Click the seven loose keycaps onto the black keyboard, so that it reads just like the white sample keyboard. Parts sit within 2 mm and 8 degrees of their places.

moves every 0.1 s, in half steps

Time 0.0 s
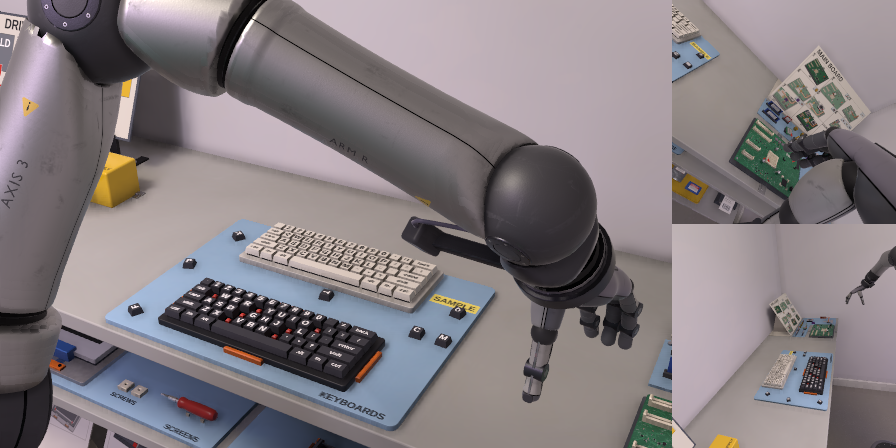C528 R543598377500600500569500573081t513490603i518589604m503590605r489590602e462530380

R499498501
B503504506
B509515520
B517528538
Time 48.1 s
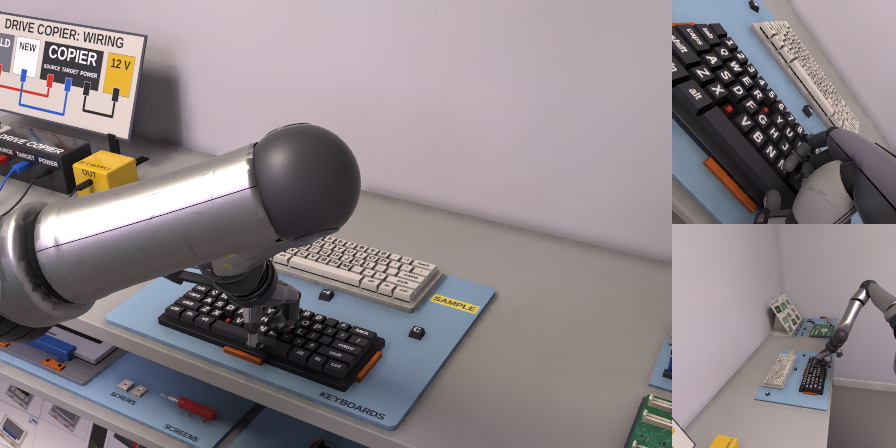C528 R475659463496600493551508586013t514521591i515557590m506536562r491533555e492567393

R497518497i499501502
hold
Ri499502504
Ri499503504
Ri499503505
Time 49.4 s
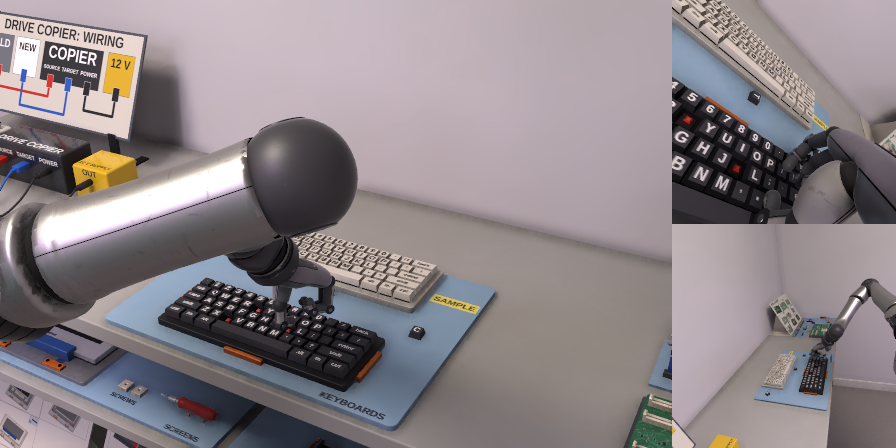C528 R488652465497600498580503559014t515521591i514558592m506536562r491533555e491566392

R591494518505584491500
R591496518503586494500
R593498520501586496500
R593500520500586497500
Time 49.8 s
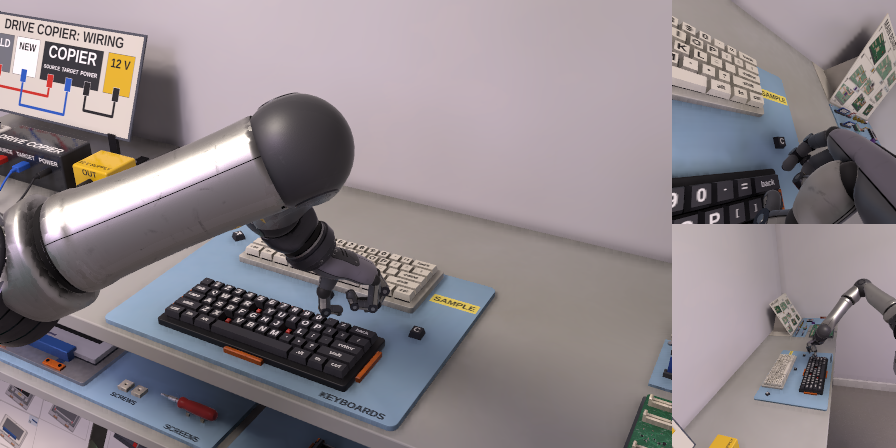C528 R504652468500600500599500514014t515521591i515558592m506536562r491533555e491565402

R593504520499584499500
R591508518500584500500
R583512516500576500500
R564516513501562499500
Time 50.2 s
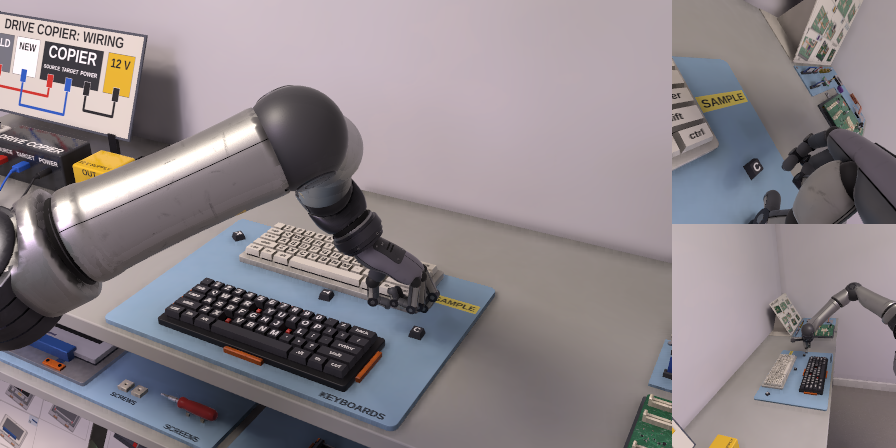C528 R519654471500600499595500468014t515521591i515558592m506536562r491533555e489567415

R541516508501540499500
R521510503501522499500
hold
hold
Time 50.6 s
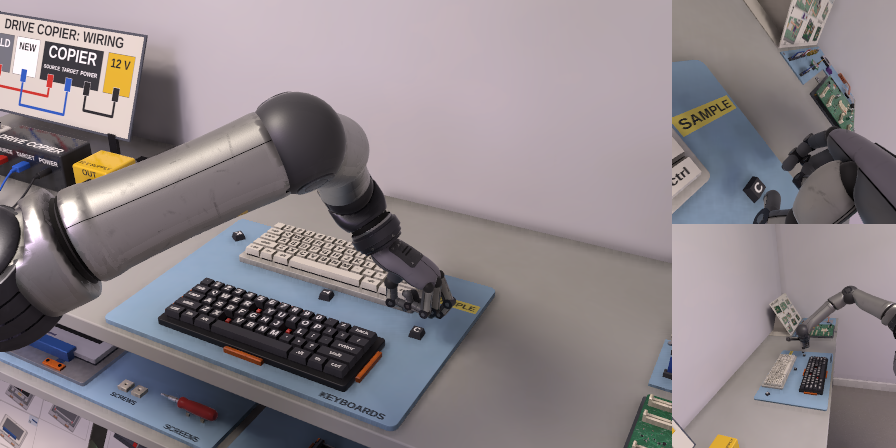C528 R523656472500600500589500455014t515521591i515558592m506536562r491533555e489571420

hold
hold
R497526500499502499500
R497548500499506499500
R499552501
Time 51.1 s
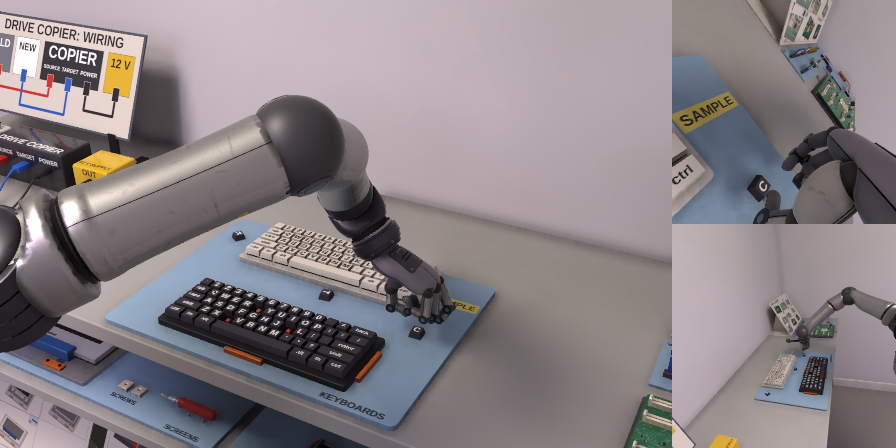C528 R523659472500600499589499454014t515521591i515558592m506536562r491533555e489573422

R500536500
hold
hold
hold
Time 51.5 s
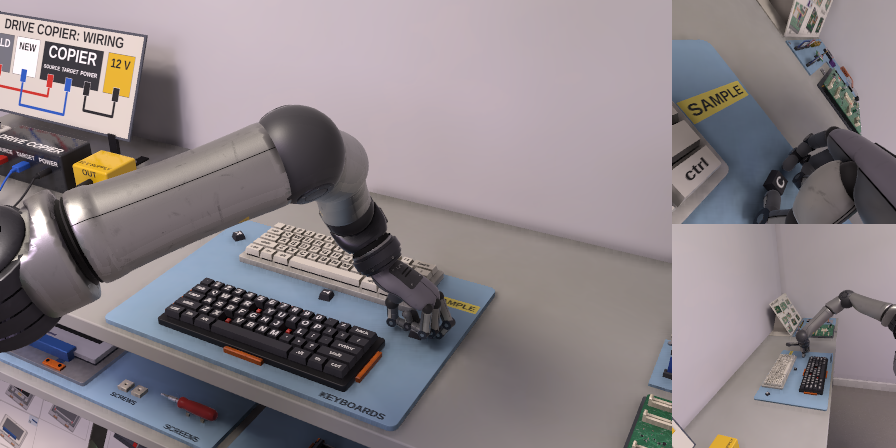C528 R523664472501600499588499452014t515521591i515558592m506536562r491533555e489575424

R497500500
hold
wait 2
Rt500503500i500496500
Rt500504500i500495500
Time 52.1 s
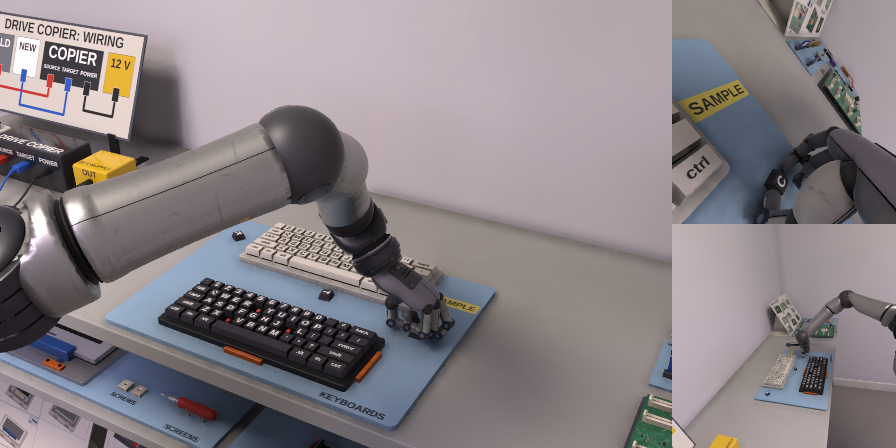C528 R523664472501600499588499452013t515521591i515558592m506536562r491533555e488575424

Rt500504500i500495500
Rt500503500i501495500
Ri501495500
Rt500502500i501495500
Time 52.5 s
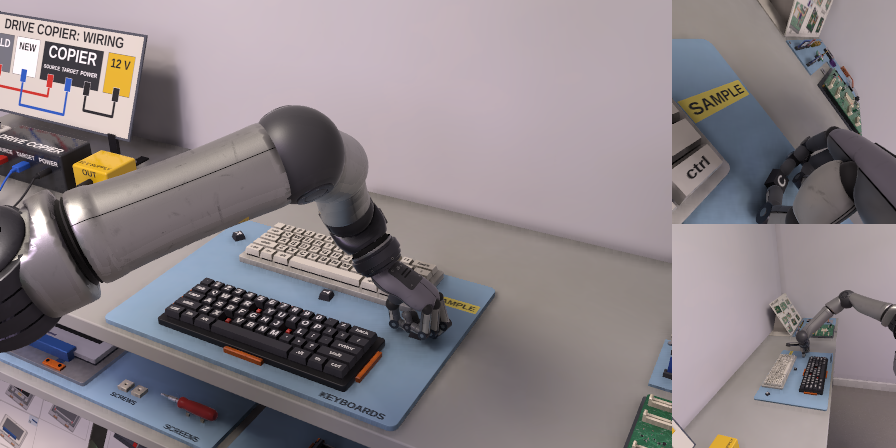C528 R523664472501600499588499452006t515525591i515551592m506536562r491533555e488575424

Rt500501500i500499500
Rt500500499i500498499
Rt500503498i500496497m500500498r500501498
Rt501504498i501495497m500500497r500500497
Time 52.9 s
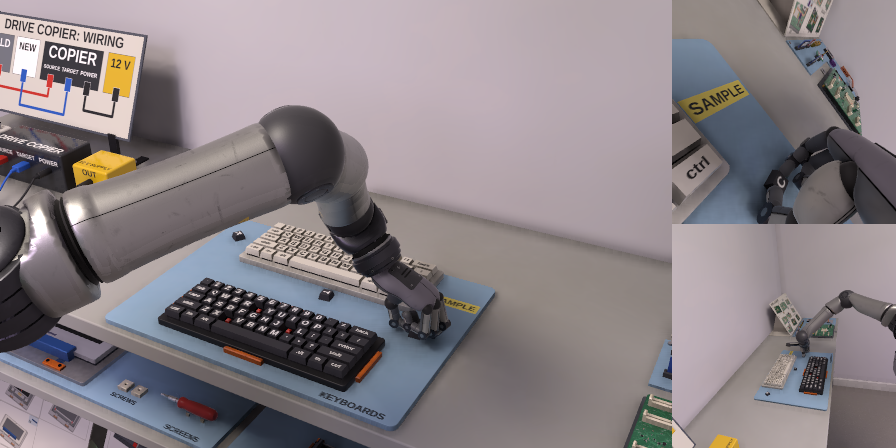C528 R523664472500600499588499452006t514525590i515550592m506536561r491534554e488575424

R499494499t501506497i501494497
R499472499m500500497r500500498
R494450500m500500497r500500498
R468440503r500500498e500470479
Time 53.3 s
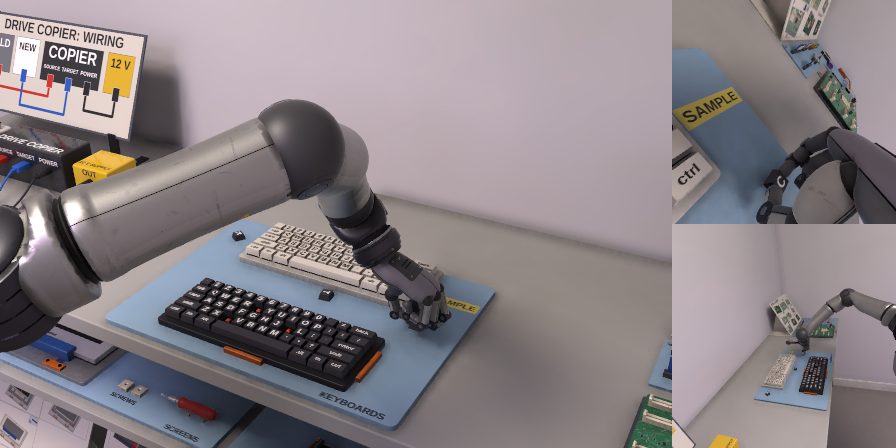C528 R523659472501600499588499452006t515525590i515550592m506536557r491534551e489574423

R435446503m500500497r500500498
R398458508500502500500
R373470509m500500497r500501498
R355480511
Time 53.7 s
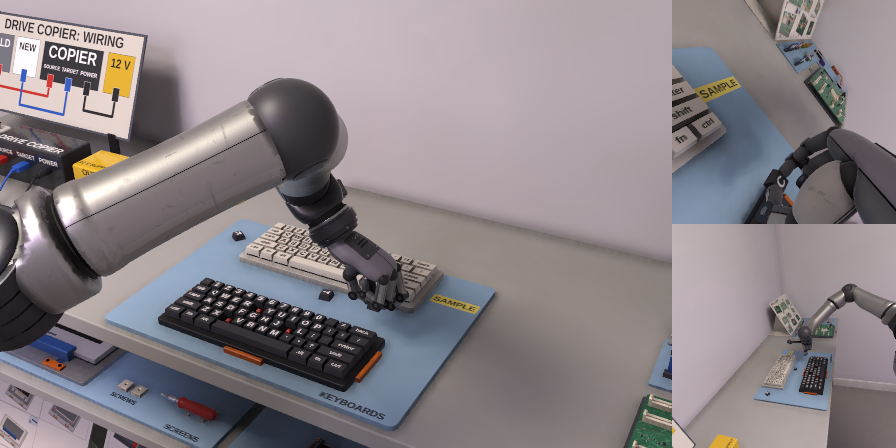C528 R509653473501600500588499452006t515525590i515550592m506536555r491534549e487568421

R348488510499502501500
R346492509499504501500m500501499r500501498
R346498509
R345504510
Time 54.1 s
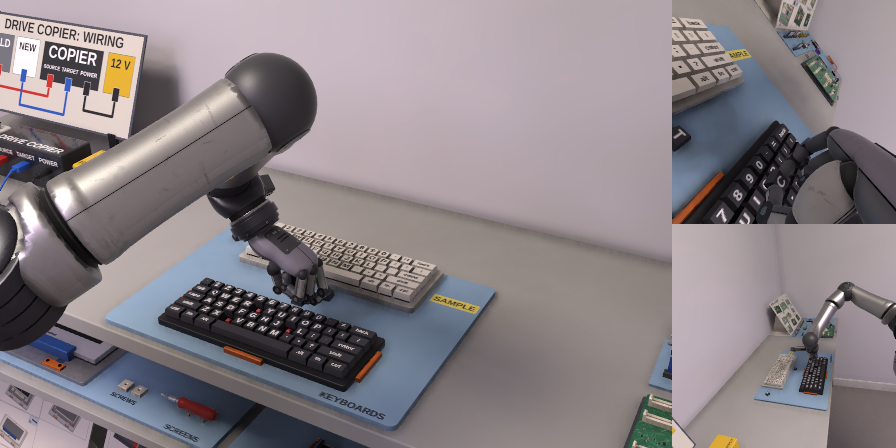C528 R481652475501600500587499451006t515525590i515550592m506537553r491535547e482564429

R350508510500502500500
R374514507
R407516504
R443514503
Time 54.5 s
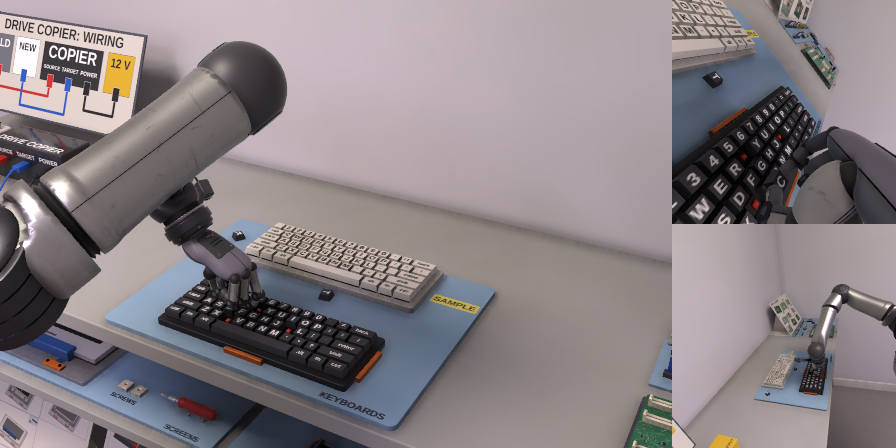C528 R462654476501600500587499450006t515525590i515550592m506537553r491535547e475565440

hold
hold
hold
hold
R499506501
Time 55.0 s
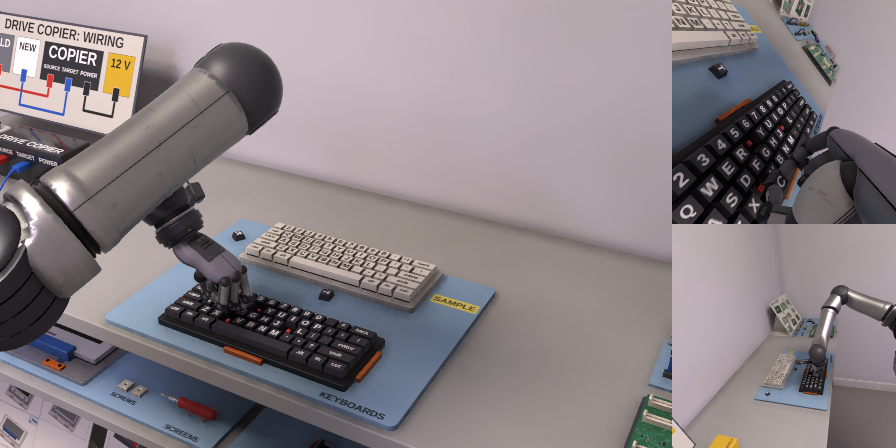C528 R460655476500600500587500450006t515525590i515550592m506537553r491535547e474566441

R499516501500498500500
R499520501
R499518499t499506498i501493497r500501500
R499512499
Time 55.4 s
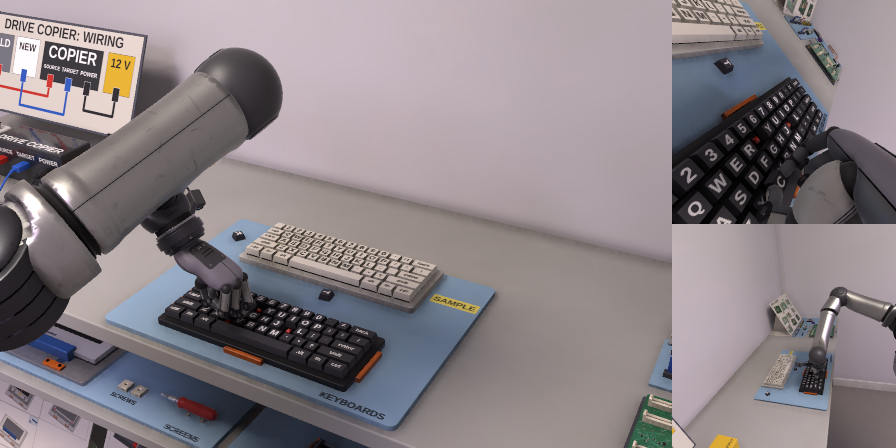C528 R460658476500600500587500451006t515525591i515550592m506537553r491536547e473567443

hold
hold
hold
hold
Rt500503499i500497499
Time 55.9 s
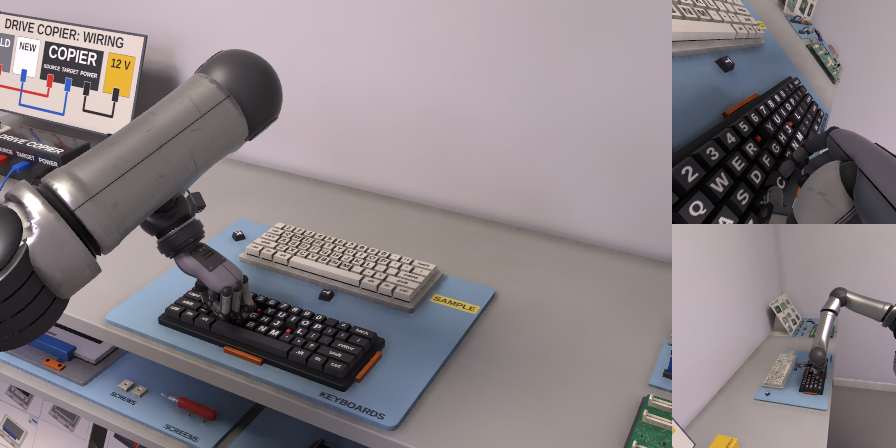C528 R460659476500600500587500451006t514525591i515550592m506537553r491536547e473568443

R500498500500500503500t501500500i500499500
R500498500502500504500t500498500i500502500
Rt500497500i500503500
R499496499503500503500t499495501i499505500
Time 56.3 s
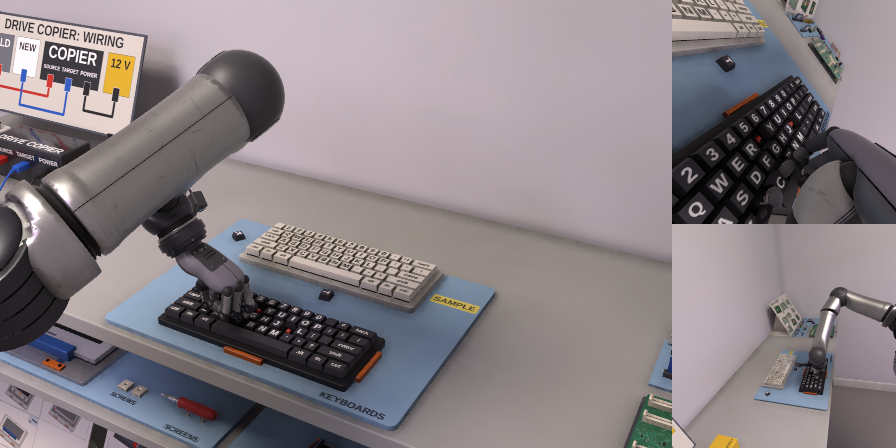C528 R460659476499600500587501451008t514523591i515551592m506537553r491536547e474568442

R497494500503500503500t499496500i499507500m500500502r500499502
R493490502502500504500t500499500m500500505r500499504
R487486505503500506500m500498506r500499504
R476484508505500507500m500499506r500499505
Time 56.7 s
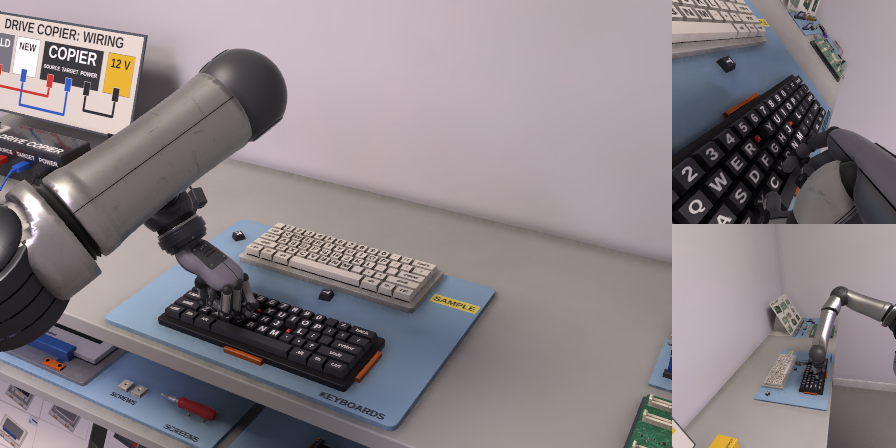C528 R459658477496600502587504451014t514520591i514558592m506537557r491535550e475567441

R471486511506500511500m500500505r500499504
R475490510r500499504
hold
hold
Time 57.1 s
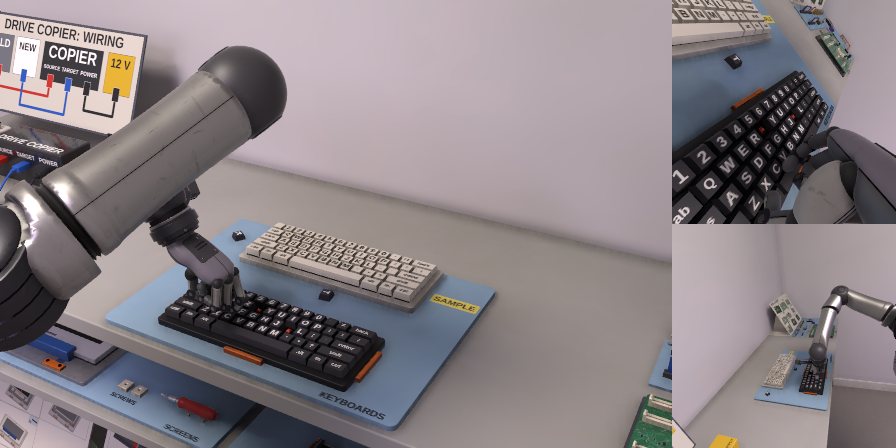C528 R455656478492600504587509451014t514521591i514558592m506537562r491534555e475566441

hold
hold
R499510499
R497522497
R497530497
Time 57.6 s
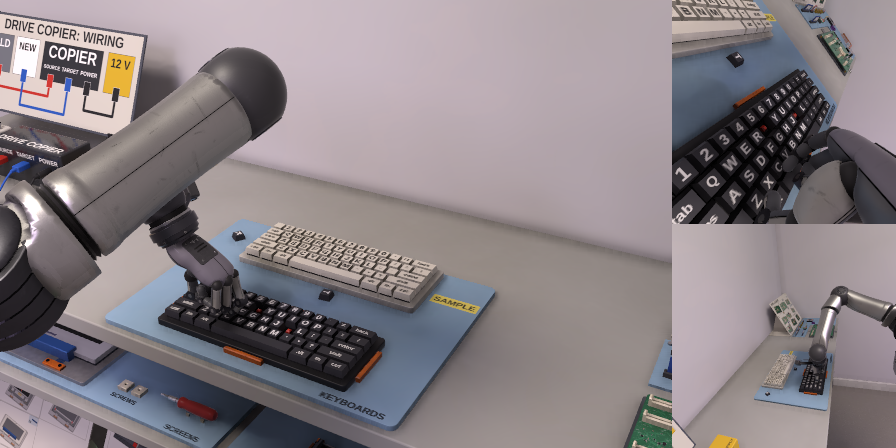C528 R455657478491600504587510451014t514521591i514558592m506537562r491534555e475567441

R499528499
R497522500
R497518500
hold
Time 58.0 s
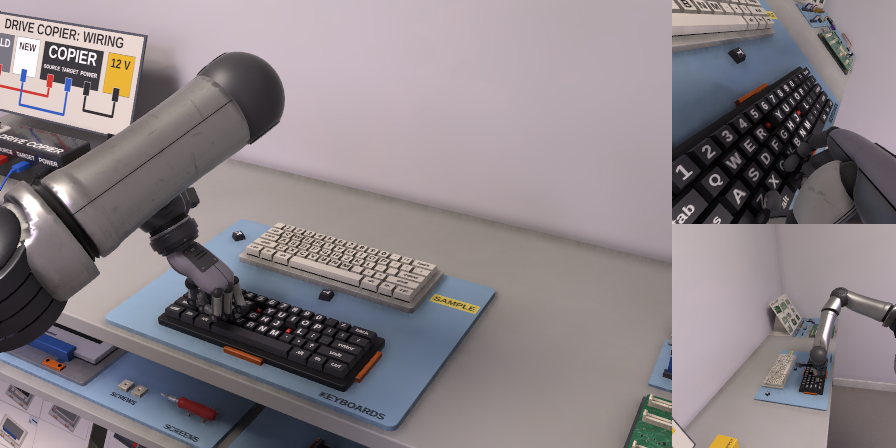C528 R455659478493600504587509451013t514521591i515557589m506537562r491534555e474568442

Rt500500499
Ri499502504
hold
R496502502i499502505
R496480502
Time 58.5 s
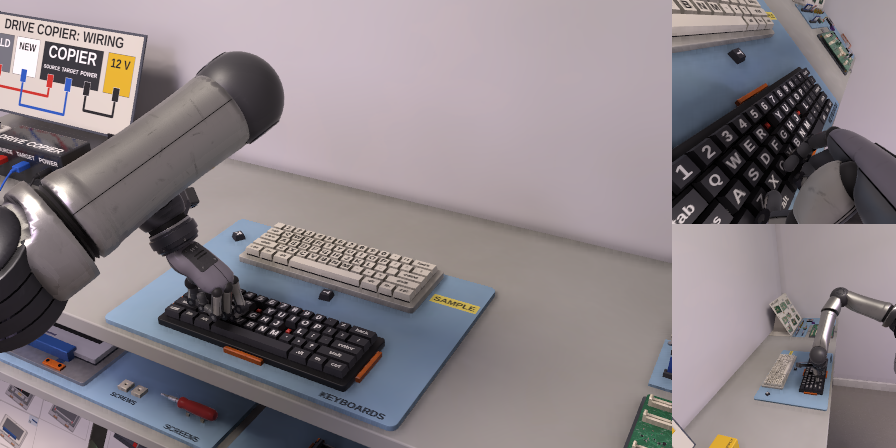C528 R455659478493600504587508451014t514521590i514557591m506537562r491534555e474568442

R510466507499500501500i499503505
R532458515497498497500
R559462527497496494500i500500499
R581474539495494490500i500498497
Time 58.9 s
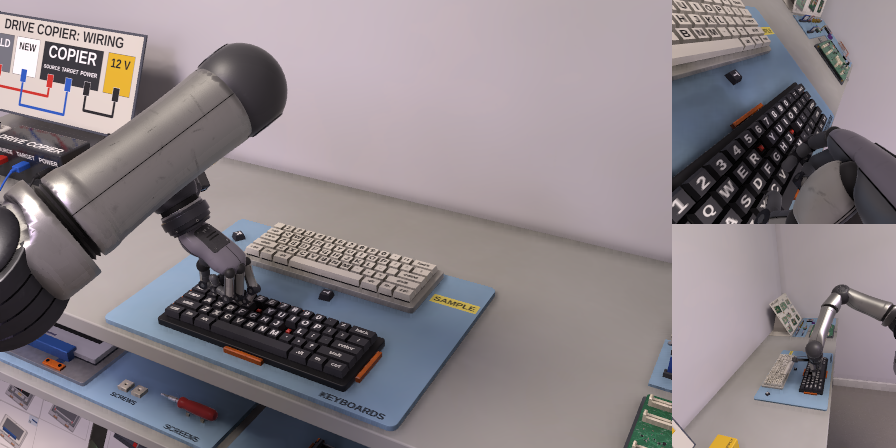C528 R461653481494600503587507452015t514521590i514559594m506537562r491534555e475565440

R598484546495494490500
R607492552494492489500i500499499
R611500550495492490500
R611506550498492493500
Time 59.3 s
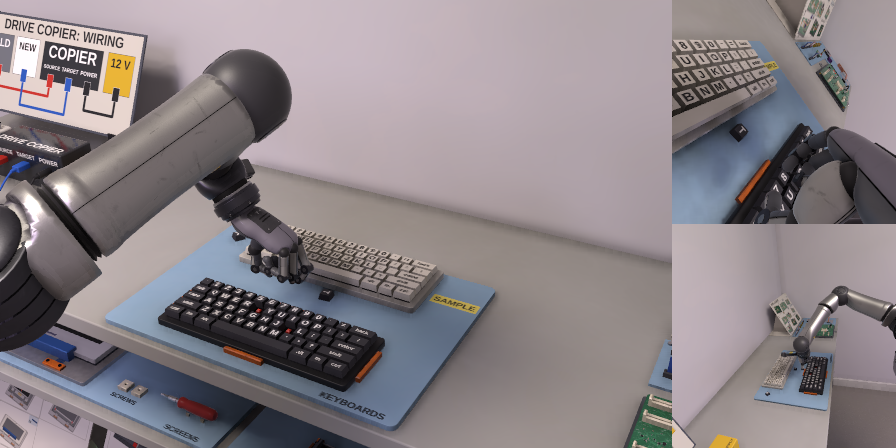C528 R479652489499600499590500456014t514521590i514558592m506537562r491534555e476567440

R598514543
R577518535501494499500
R548518522501496499500
R525512512
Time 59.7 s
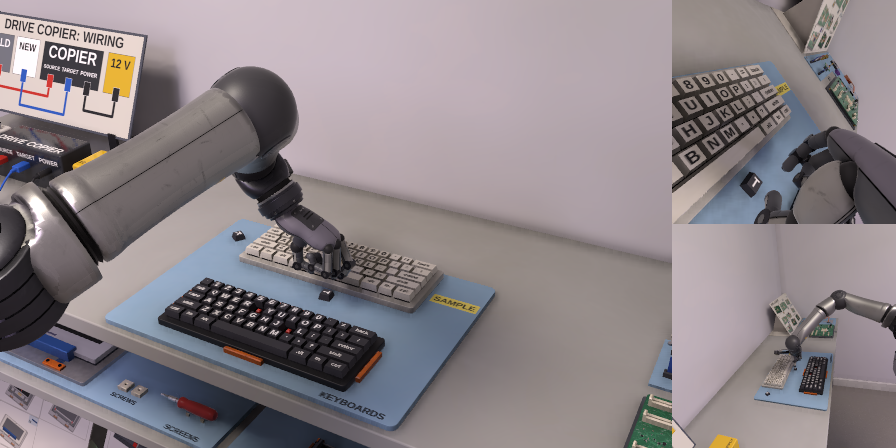C528 R492655495500600499591500458014t514521590i514558592m506537562r491534555e477572441

hold
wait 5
R496498499
hold
hold
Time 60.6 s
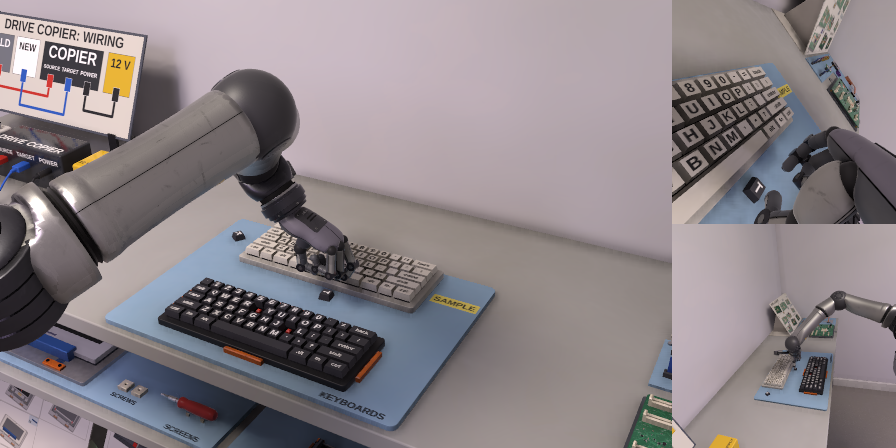C528 R492656495500600500591500458014t514521590i514558592m506537562r491534555e477572441

hold
R499524499
R499548499500502500500
R499552499
R497536500
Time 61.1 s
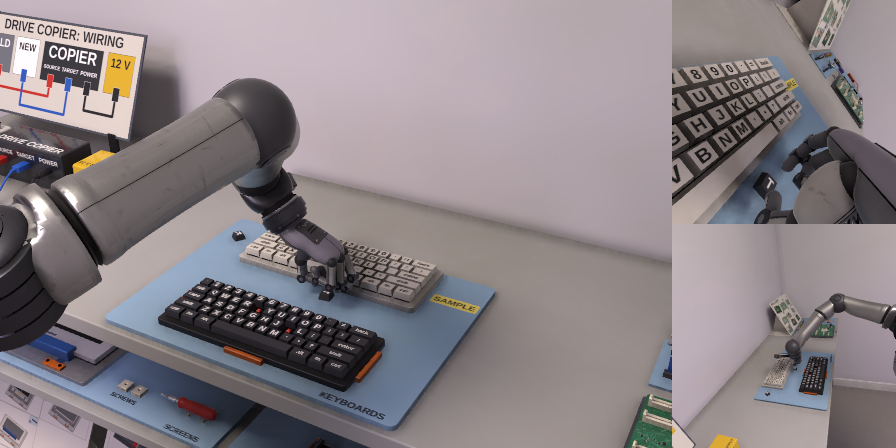C528 R492662495500600499590500457014t514521590i514558592m506537562r491534555e476576443

hold
R497506500
hold
hold
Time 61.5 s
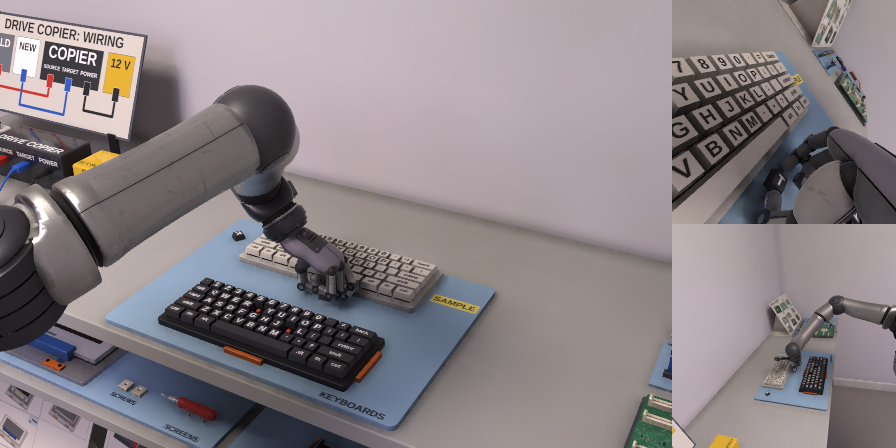C528 R492664495500600500590500457014t514521590i514558592m506537562r491534555e476577444

hold
Rt501504501i501495500
hold
Ri501495500
Rt500503500i500495500
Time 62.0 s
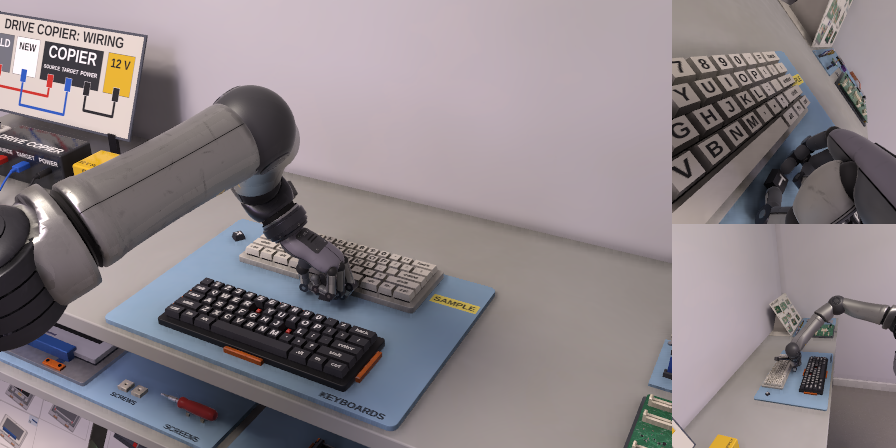C528 R492664495500600500590500457008t515524591i515553592m506537562r491534555e476577444

Ri500495500
Rt500502500i501495500
Rt500499499i501498499
Rt500502498i501497498m500500499r500500499
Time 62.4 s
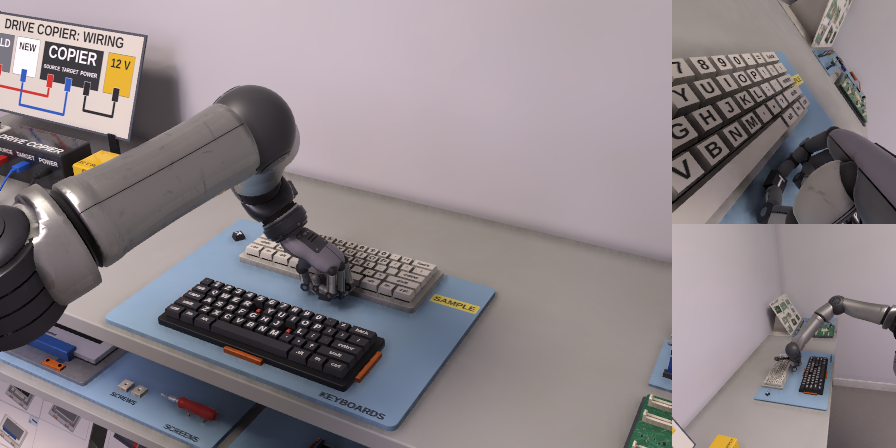C528 R492664495500600500590500457006t515525591i515550593m506537562r491534555e476577444

Rt500505497i500495496m500500497r500500497
hold
R499494499t501506497i501494497m500500497
R499472499m500500497r500500498
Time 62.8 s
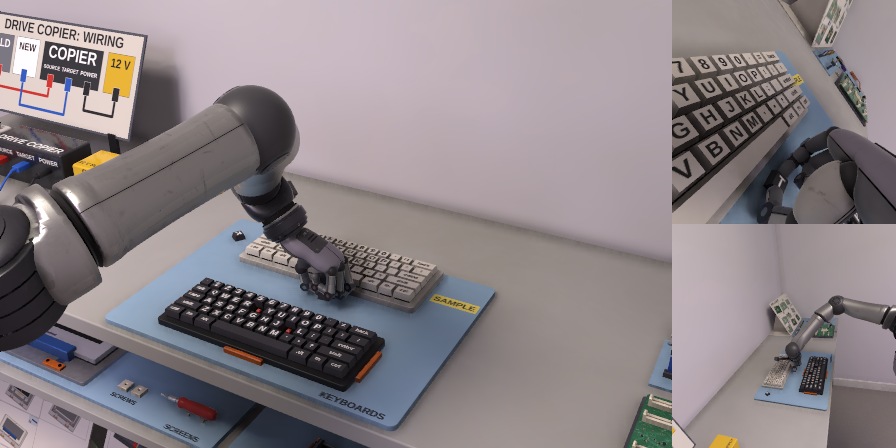C528 R492664495500600500590500457006t515525591i515550592m506537559r491534552e476577444

R496450499500496500500r500500498
R487442494500482500500m500500497r500500498
R478448488500464500500
R468460482500444500500t500506498m500500498r500501498e520456454
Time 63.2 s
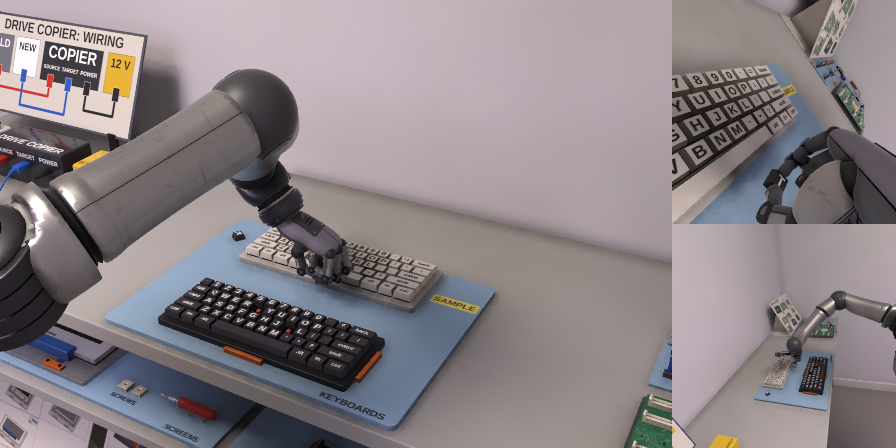C528 R491657495500600500593500462006t515525590i515550592m506537556r491534550e477571440

R461472478500430500500m500500498
R456480474500420500500
R455486472500418500500m500501498r500501498
R453492474500416500500
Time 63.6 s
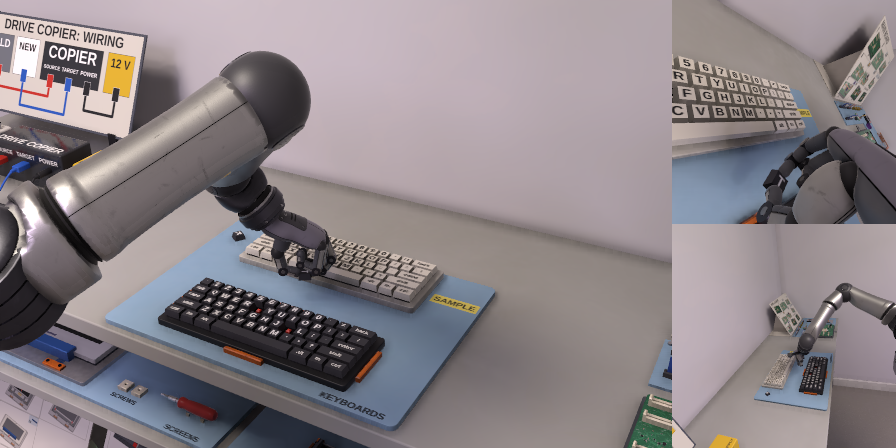C528 R485652491500600500600500507006t515525591i515550592m506537553r491535548e481564431

R453494474500416500500
R453498474500416500500
R452500473500416500500
R452504473500416500500e524500435
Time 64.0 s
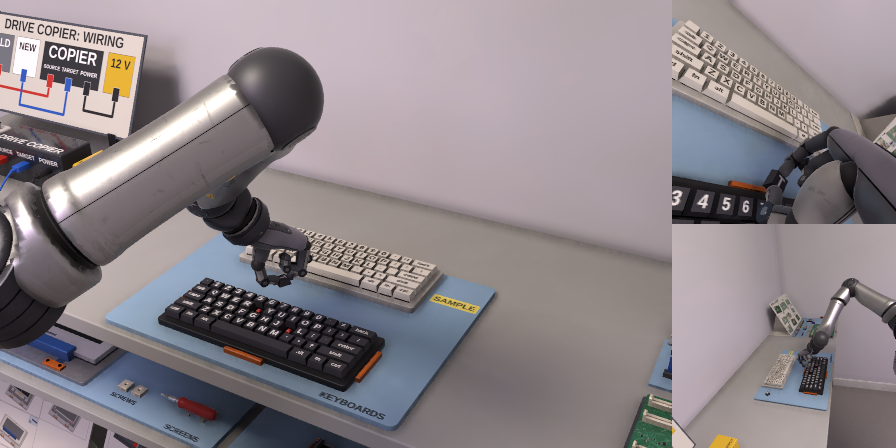C528 R477652486501600500585499553006t515525591i515550592m506538553r491536547e485561421

R453508474500418500500e523506439
R462512479500432500500e519510452
R471516484500448500500
R481512491500470500500
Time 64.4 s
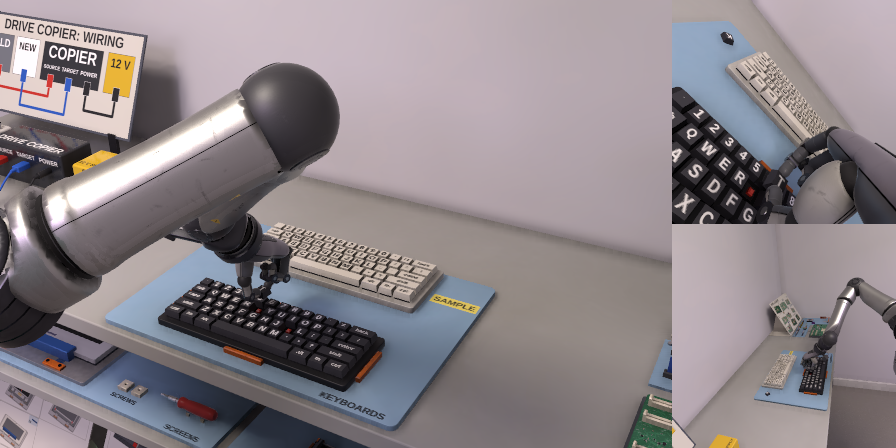C528 R471654483501600500556499583006t515525591i515550592m506538553r491536547e488562413

hold
hold
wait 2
R499500501500500500500
hold
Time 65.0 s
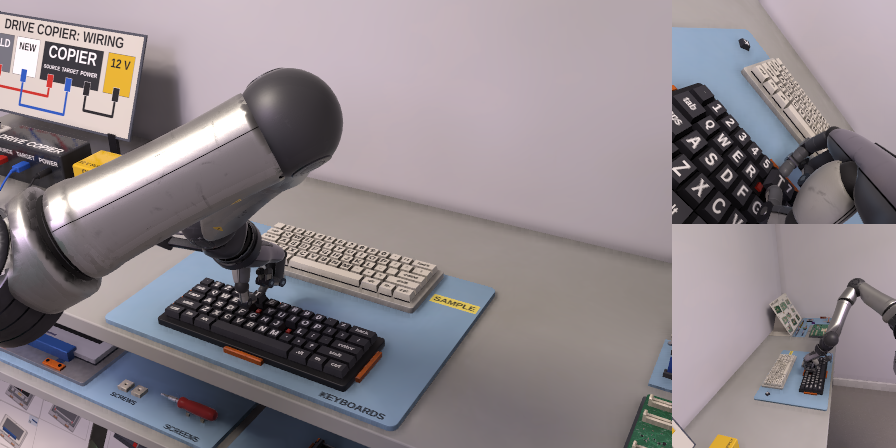C528 R470655482501600500551499586006t515525591i515550592m506538553r491536547e488563412

R499508501500498500500
R497516503
R499522501
R499520501
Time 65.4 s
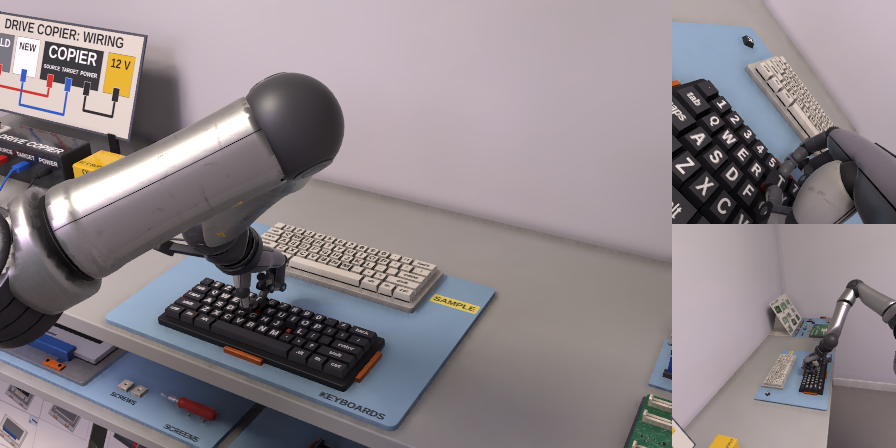C528 R470658482501600500550500587006t515525591i515550592m506538553r491536547e489564413

R497512500
hold
hold
hold
R499498501499500501500t500505498i501495498
